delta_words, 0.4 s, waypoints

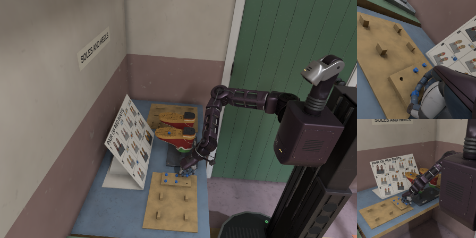R 94 893 831, 0 100 0, -96 0 -29, 2, tips 15 27 90, 15 48 91, 6 37 54, -8 33 49, -18 33 44. Base. Camera 1676, 3 56 83, 100 -6 0

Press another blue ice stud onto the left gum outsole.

R left 5 up 48 away 9 cw 3 close 2t501507497i501493497m500501499r500501499l500501499 B500500500
